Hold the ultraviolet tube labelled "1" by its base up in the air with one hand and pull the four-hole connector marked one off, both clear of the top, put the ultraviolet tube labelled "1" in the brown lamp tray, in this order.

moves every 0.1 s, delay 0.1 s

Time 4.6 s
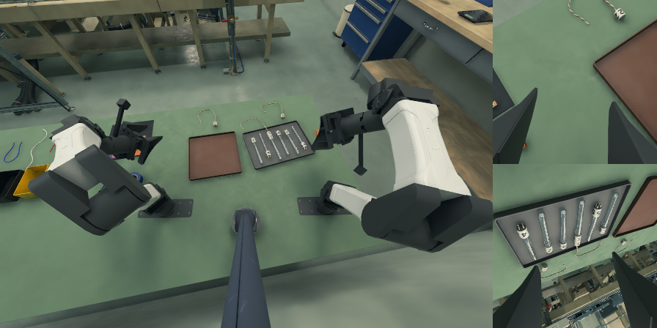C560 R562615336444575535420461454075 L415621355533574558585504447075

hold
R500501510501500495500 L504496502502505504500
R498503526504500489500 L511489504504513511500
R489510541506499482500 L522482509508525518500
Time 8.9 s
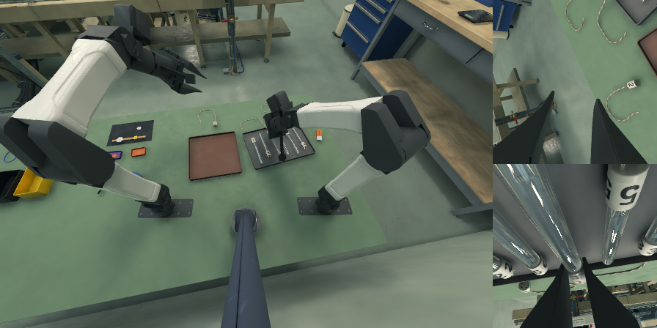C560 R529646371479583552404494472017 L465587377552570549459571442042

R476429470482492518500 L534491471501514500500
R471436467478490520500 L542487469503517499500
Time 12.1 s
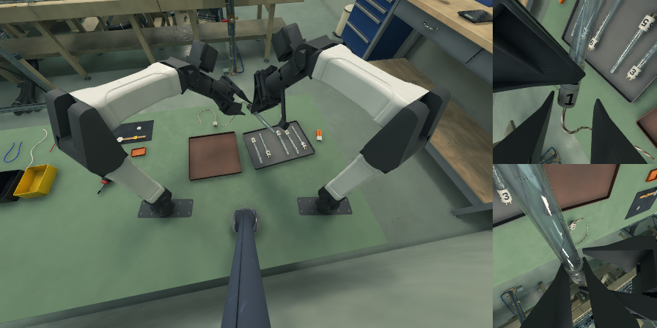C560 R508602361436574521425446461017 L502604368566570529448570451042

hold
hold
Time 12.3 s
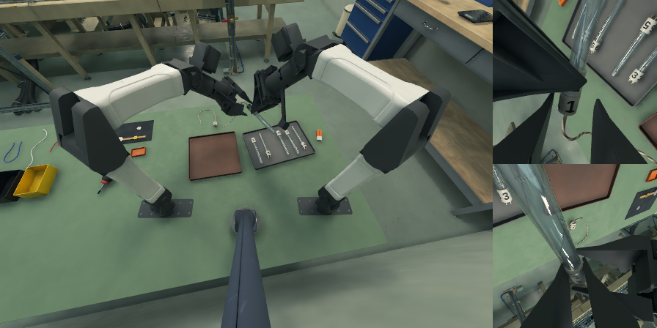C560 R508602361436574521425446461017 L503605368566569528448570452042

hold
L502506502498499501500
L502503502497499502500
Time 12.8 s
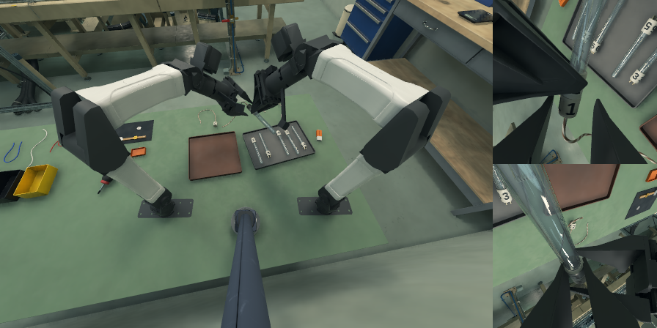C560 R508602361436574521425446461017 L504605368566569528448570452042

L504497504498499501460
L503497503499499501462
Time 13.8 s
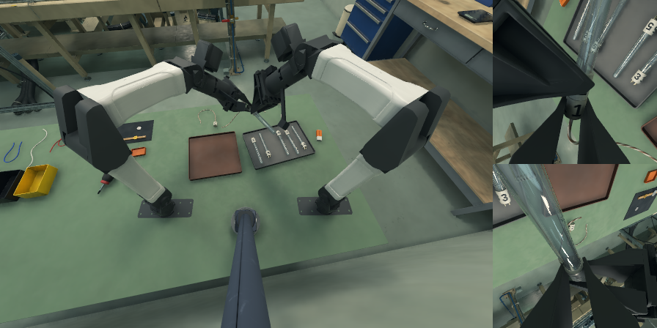C560 R507602361435573520426445461017 L504604369566570528447570451018

R503503486494499498500 L492503514503495503500
R506504477490498497500 L487505524506491505500
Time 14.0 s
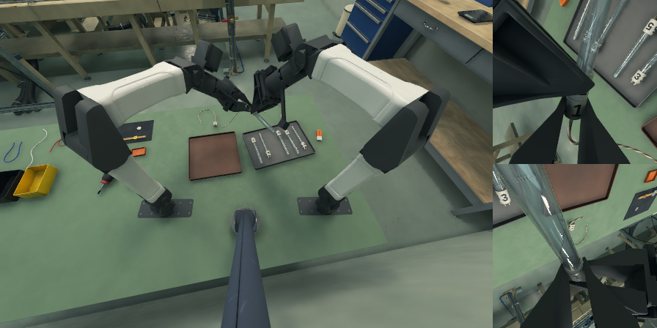C560 R507602361435573520426445461017 L504604369566570528448570451018

R509505468486497496500 L483506532508488506500
R512505462483497496500 L479508538509486508500
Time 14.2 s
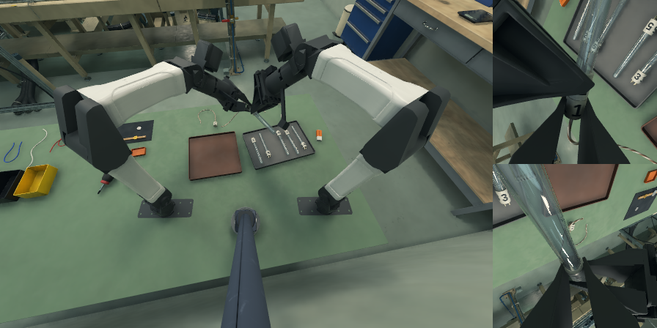C560 R508602360436574519426446461017 L504604370565570530448570451018

R514506455480497495500 L475508545511483509500
R515506449477496494500 L471509550512481510500
R517505444475496494500 L467510555513479511500
R518505440473496494500 L463511560515477512500
R519505436471495493500 L460511564516476513500
R521504431469495493500 L456511568517474514500
R522504427468495492500 L453511572517473515500
R522503427 L452511572517473515500
R522503427468495493500
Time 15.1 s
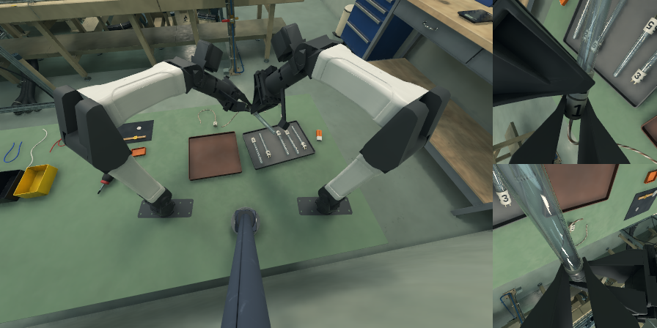C560 R508602360436575518426446461017 L503605371565570531448570451018

hold
L486502528509490506500
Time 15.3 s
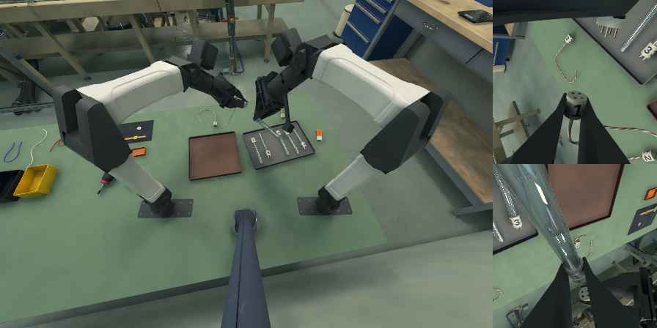C560 R511604350439579506424444467017 L495607381554572544450569448018

L499499513
hold
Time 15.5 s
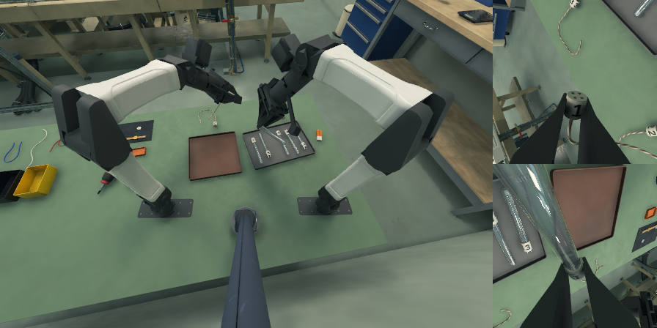C560 R513604345441581498423443471017 L491608386547572551451569447018

hold
L502499506
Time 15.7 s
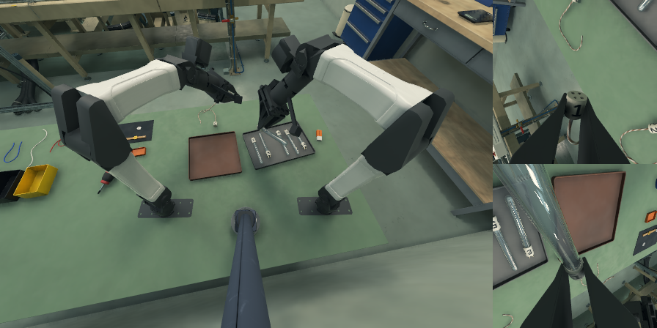C560 R513604344441581496423443472017 L491608387546572552451570448018

hold
hold
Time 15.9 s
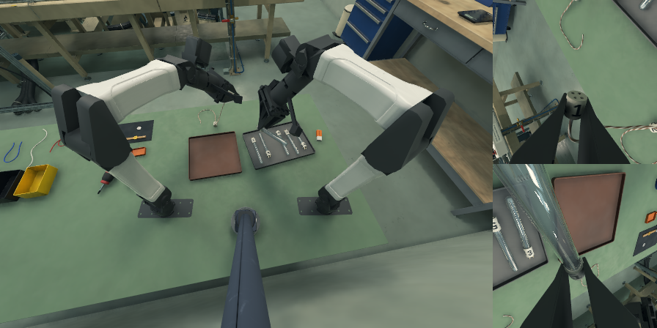C560 R513604344441581496423442472017 L491608387546572553451570448018

hold
hold
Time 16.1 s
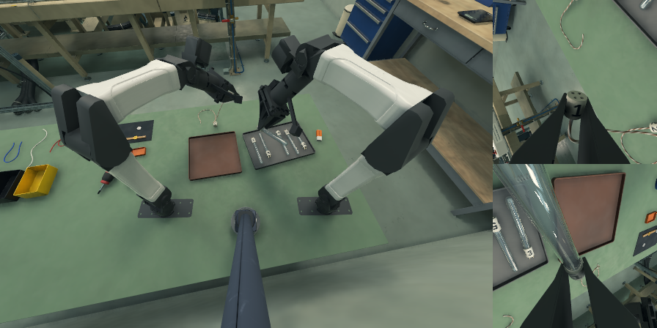C560 R513604344441581496423442472017 L491607387546572553451570448018

hold
hold
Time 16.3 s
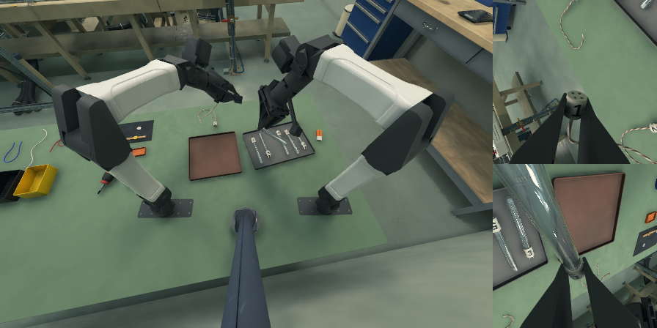C560 R513604344441581496423442472017 L491607387546572553451570448018

hold
hold
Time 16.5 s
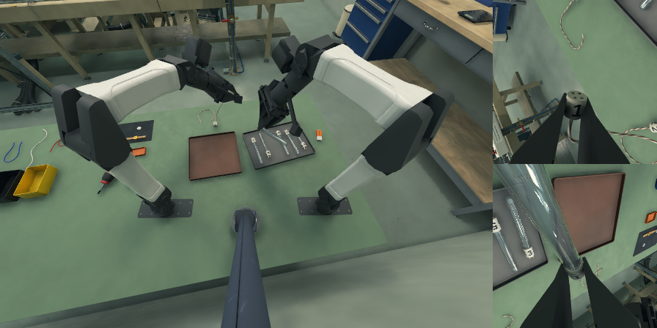C560 R513604344441581496423442472017 L491607387546572553451570448018

hold
hold
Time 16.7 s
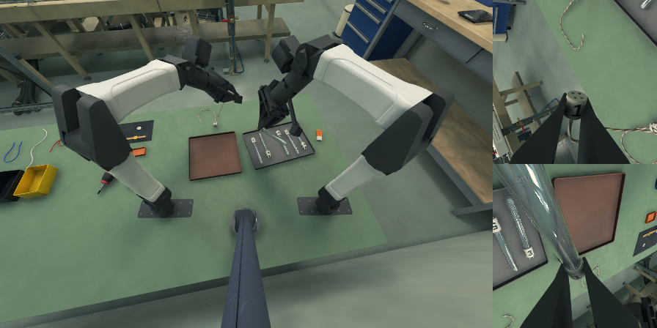C560 R513604344441581496423442472017 L491607387546572553451570448018

hold
hold
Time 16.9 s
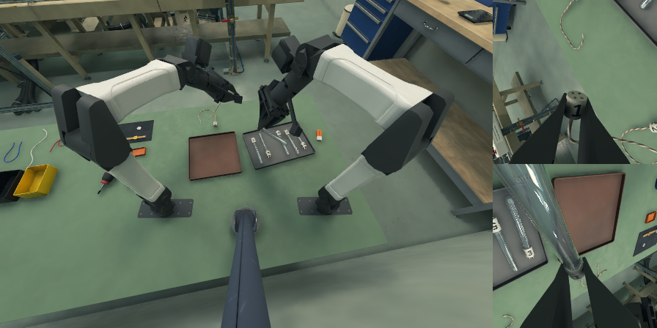C560 R513604344441581496423442472017 L491607387546572553451570448018

hold
hold
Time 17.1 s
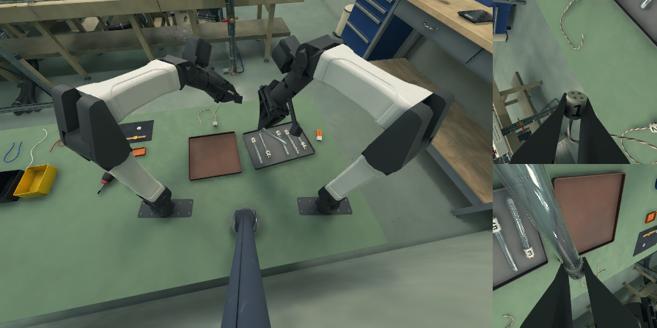C560 R513604344441581496423442472017 L491607387546572553451570448018

hold
hold
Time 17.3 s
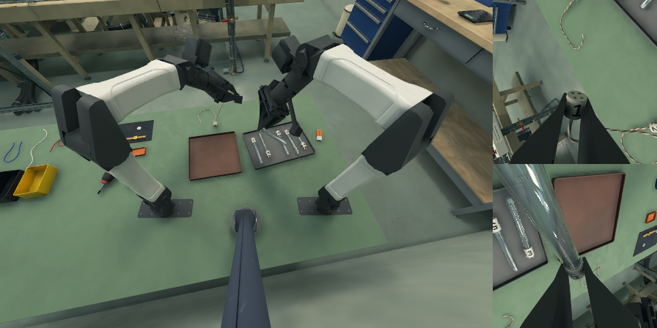C560 R513604344441581496423442472017 L491607387546572553451570448018

hold
hold
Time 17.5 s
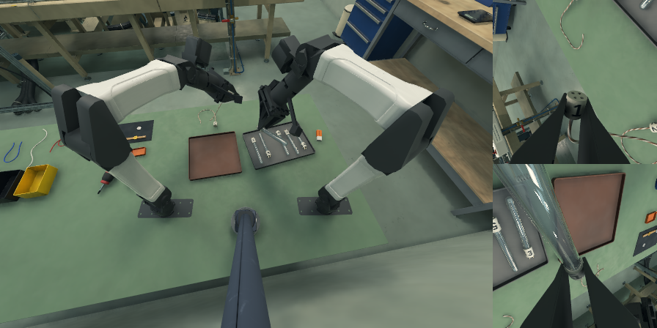C560 R513604344441581496423442472017 L491607387546572553451570448018

hold
hold
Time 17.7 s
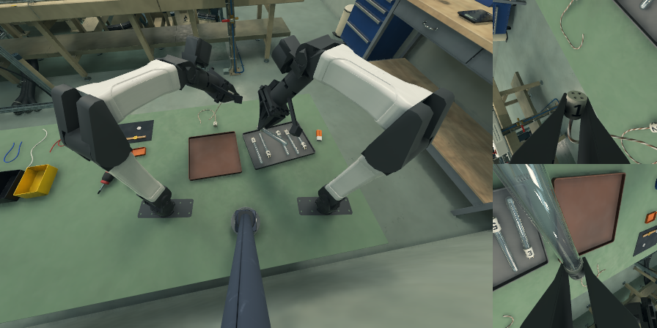C560 R513604344441581496423442472017 L491607387546572553451570448018

hold
hold
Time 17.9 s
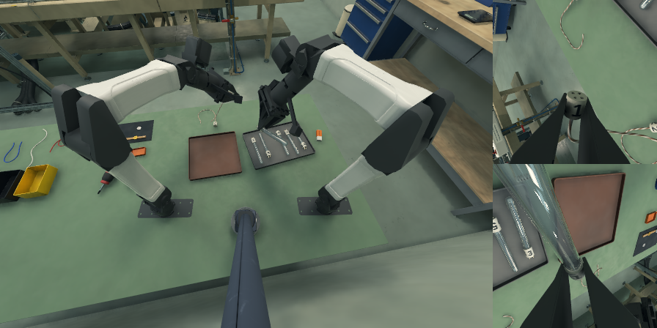C560 R513604344441581496423442472017 L491607387546572553451570448018

hold
hold
